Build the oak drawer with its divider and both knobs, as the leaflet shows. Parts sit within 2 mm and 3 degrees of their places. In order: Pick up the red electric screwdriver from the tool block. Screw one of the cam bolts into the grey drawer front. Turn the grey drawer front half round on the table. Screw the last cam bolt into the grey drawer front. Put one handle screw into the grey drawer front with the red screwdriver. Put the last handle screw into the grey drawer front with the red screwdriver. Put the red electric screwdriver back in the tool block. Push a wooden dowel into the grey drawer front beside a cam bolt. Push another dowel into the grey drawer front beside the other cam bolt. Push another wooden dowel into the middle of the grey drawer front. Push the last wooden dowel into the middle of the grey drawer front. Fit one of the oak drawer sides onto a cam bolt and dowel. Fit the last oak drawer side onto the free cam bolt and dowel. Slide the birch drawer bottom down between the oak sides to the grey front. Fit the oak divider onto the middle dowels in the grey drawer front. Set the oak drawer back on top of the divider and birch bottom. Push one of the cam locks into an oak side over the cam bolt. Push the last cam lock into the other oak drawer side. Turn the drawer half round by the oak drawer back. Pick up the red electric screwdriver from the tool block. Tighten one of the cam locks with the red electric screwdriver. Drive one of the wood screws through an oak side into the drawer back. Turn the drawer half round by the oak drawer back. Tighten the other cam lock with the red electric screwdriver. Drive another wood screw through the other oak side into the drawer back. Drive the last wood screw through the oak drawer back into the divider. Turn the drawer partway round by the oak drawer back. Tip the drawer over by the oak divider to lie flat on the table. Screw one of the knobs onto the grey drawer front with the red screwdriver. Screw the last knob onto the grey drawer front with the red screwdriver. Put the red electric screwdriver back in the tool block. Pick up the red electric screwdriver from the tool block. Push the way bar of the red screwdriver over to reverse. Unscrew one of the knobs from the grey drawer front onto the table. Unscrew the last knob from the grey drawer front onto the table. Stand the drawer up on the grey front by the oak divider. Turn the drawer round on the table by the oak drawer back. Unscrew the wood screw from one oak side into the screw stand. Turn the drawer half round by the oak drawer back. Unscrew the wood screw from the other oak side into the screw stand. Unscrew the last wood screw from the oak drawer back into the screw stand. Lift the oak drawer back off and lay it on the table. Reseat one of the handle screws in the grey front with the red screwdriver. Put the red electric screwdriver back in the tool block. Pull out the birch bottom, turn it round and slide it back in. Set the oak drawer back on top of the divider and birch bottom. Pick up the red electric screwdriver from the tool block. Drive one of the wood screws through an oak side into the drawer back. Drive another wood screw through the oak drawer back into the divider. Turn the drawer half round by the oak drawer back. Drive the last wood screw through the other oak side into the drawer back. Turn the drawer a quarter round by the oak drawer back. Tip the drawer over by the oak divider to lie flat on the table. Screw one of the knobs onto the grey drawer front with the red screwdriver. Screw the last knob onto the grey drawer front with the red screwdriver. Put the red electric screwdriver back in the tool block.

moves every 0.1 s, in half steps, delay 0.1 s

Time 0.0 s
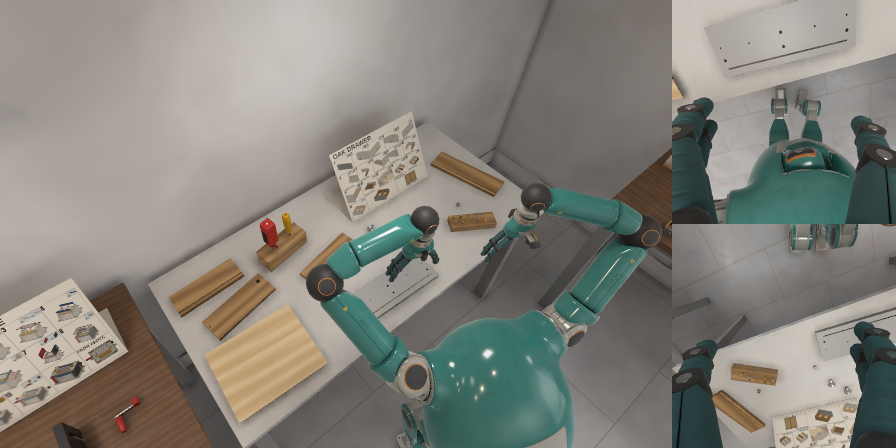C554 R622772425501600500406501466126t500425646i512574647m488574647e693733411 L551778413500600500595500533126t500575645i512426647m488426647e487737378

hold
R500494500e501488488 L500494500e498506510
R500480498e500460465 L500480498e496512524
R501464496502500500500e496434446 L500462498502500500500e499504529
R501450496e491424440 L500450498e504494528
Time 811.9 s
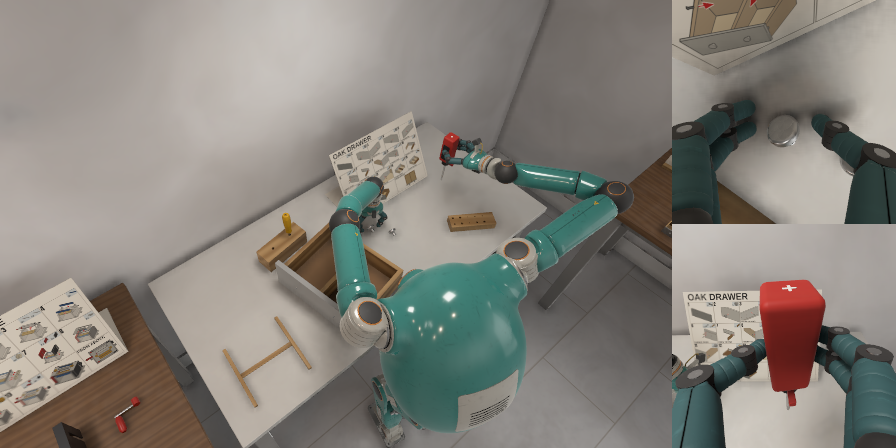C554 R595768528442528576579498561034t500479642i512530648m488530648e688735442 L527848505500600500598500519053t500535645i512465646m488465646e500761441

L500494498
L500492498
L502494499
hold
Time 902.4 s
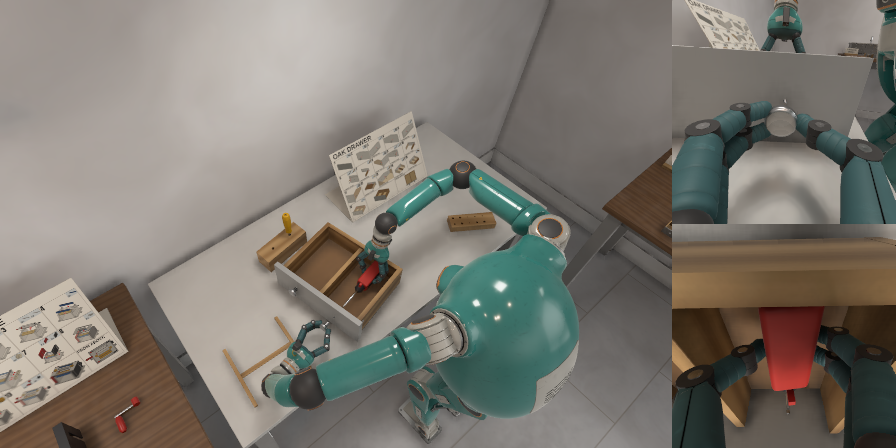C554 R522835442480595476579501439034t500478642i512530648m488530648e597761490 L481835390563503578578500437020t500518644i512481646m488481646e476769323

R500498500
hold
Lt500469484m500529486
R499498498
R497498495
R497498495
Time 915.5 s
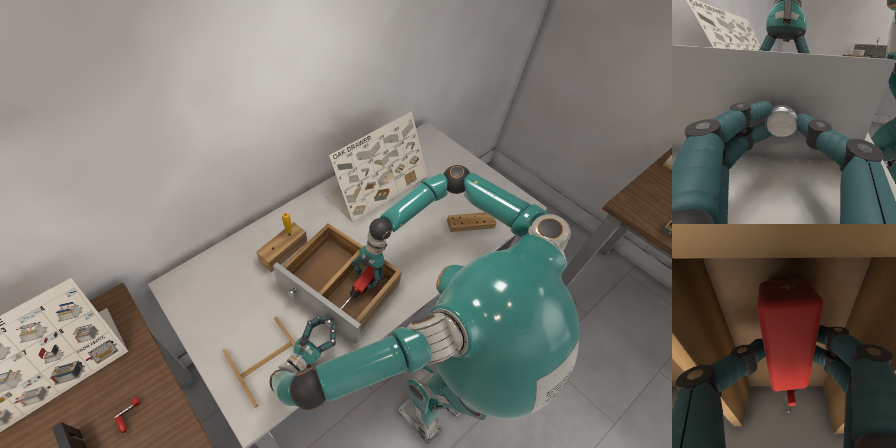C554 R518835437481595477579501439034t500478642i512529648m488529648e592761485 L486835395561502580580500439020t500519644i512481645m488482645e477769323

R490494481 Lt500468483i500529486
hold
hold
hold
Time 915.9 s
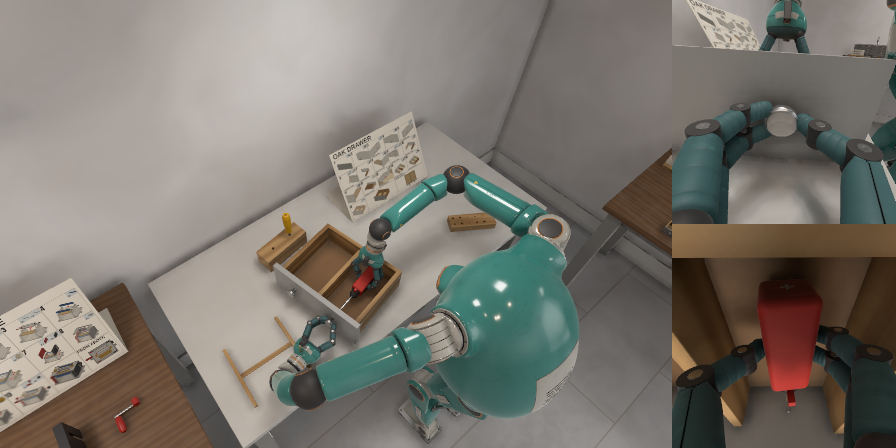C554 R517835437481596477579501439034t500478643i512529648m488529647e591761485 L486835395561502580580500439020t500518644i512481645m488482645e477769323

hold
hold
R492496484
R490496481
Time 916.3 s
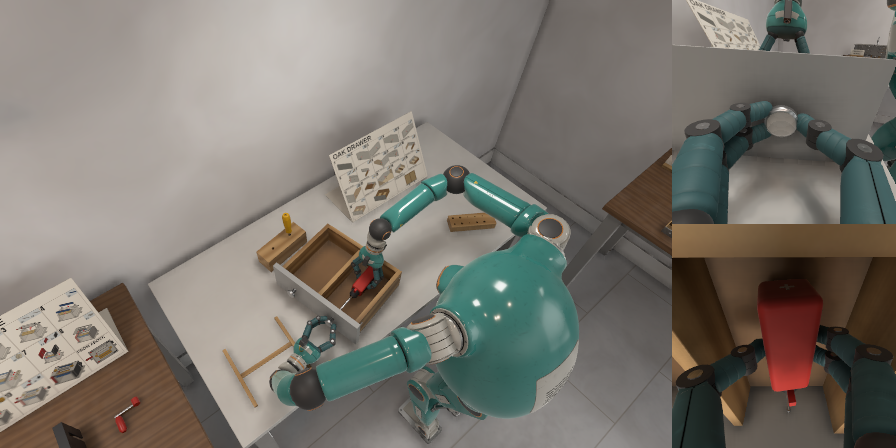C554 R517835437481596477579502439034t500478642i512529648m488529648e591761485 L486835395561502580580500439020t500518644i512481645m488482645e477769323

hold
hold
hold
hold
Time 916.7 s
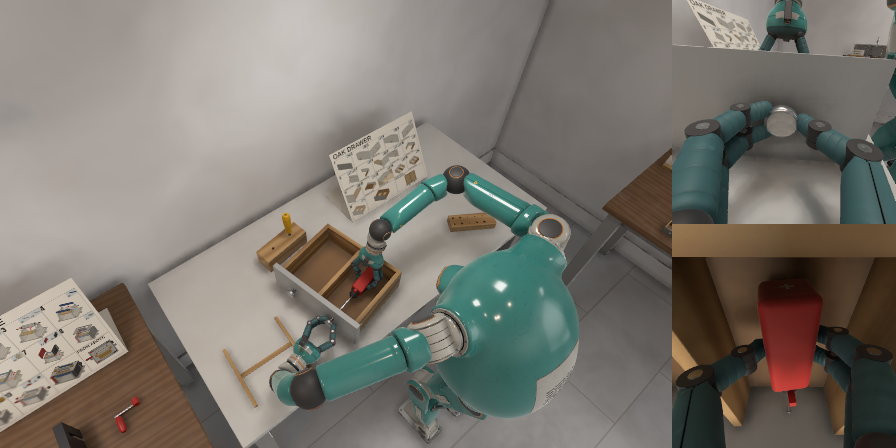C554 R517835437481596478579502439034t500478642i512529648m488529648e591761485 L485835395561502579580500439020t500518644i512481645m488482645e477769323

R497494487
R500494492
R506494501
R512496511
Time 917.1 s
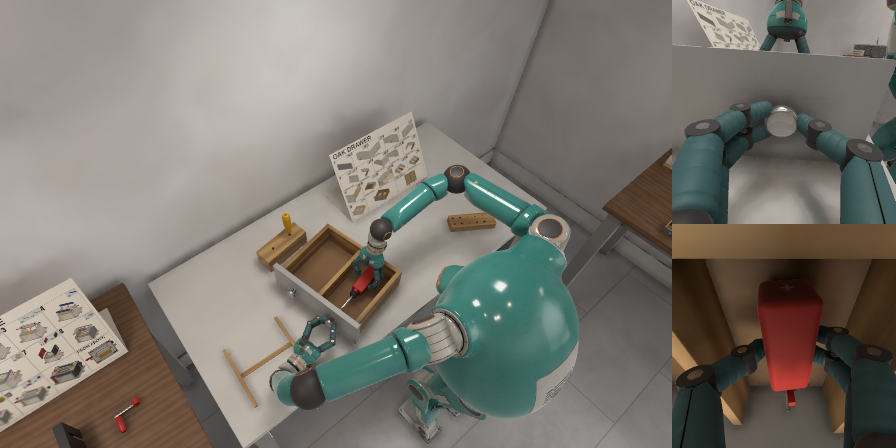C554 R517835437480595477579502439034t500478643i512529648m488529648e592761485 L486835395561502579579500439020t500518644i512481645m488482645e477769323

R515498516
R513500515
hold
hold
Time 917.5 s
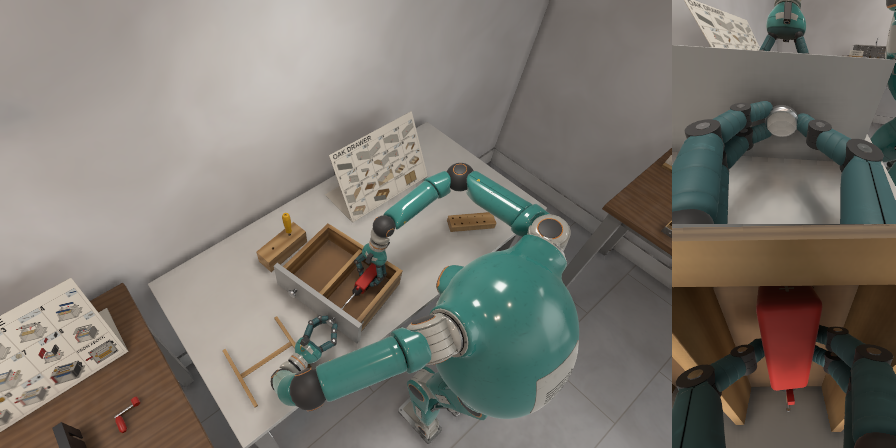C554 R520835439480595476579501439035t500477643i512529647m488529647e595761488 L487835395561501579579500439020t500519644i512482645m488482645e477769323

hold
L500500500500500500500
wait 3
Lt500472486i500525489m500524489
Lt500488495i500511496m500511496
Lt500501500i500499500m500499500
Lt500502500i500498500m500498500
Lt500502500i500497500m500497500
Lt500503500i500497500m500497500
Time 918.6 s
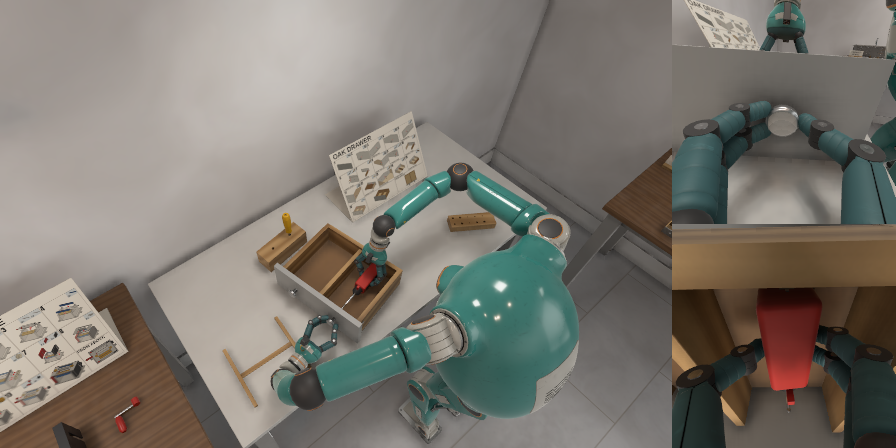C554 R520835439480595476579501439035t500477643i512529647m488529647e595761488 L487835395561501579579500439023t500521645i512480646m488481646e477769323

Lt500511500i500489500m500489500
Lt500512501i500489501m500488501
Lt500509501m500491501
hold
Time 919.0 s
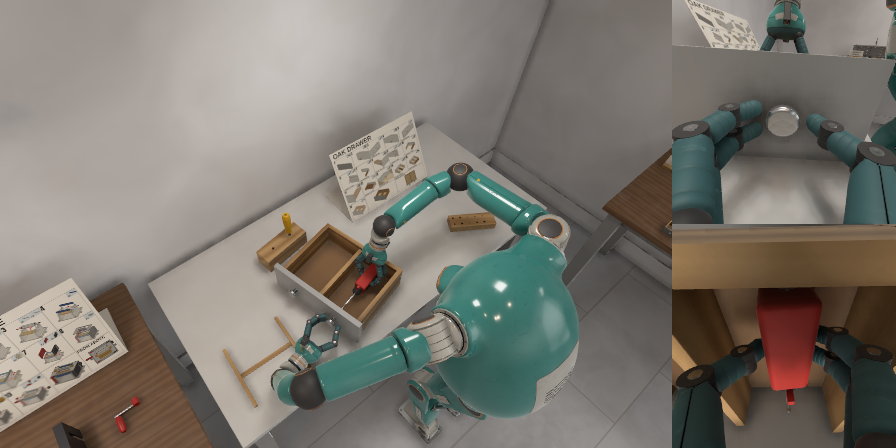C554 R520835439480595476579501439035t500477643i512529647m488529647e595761488 L487835395561501579579500439045t500532645i512470646m488470646e477769323

Lt500501500
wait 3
Le496494509
Le494488517
Rt500539477i500461483 Le493488519
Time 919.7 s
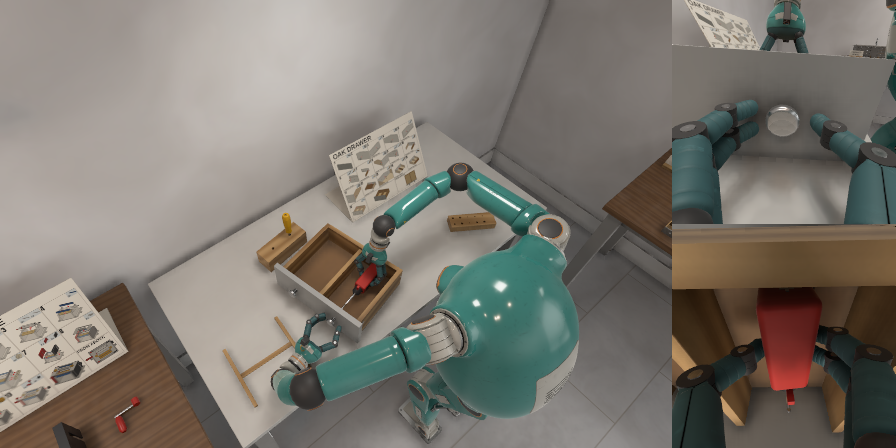C554 R520835439480595476579501439035t500477643i512529647m488529647e595761488 L487835395561501579579500439049t500534646i512468647m488468647e476768324

Le493490521
Le493492523
Le493490523
L497500497
